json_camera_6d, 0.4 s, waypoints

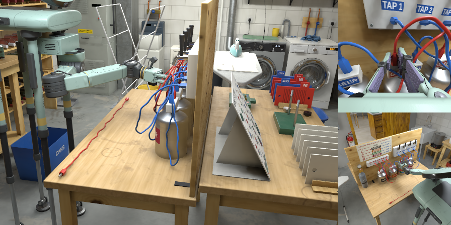R 33 -141 1475, 89 28 -35, -42 28 -86, 17. Base. Camera 1458, 3 -93 -36
{"arm": {"position": [0.033, -0.141, 1.475], "rotation": [0.141, -0.919, -0.368, -0.423, 0.280, -0.862], "gripper": 0.017}, "base": [0.000, 0.000, 0.000]}

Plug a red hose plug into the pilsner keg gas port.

{"arm": {"position": [0.034, -0.138, 1.476], "rotation": [0.147, -0.918, -0.369, -0.422, 0.279, -0.863], "gripper": 0.000}, "base": [0.000, 0.000, 0.000]}
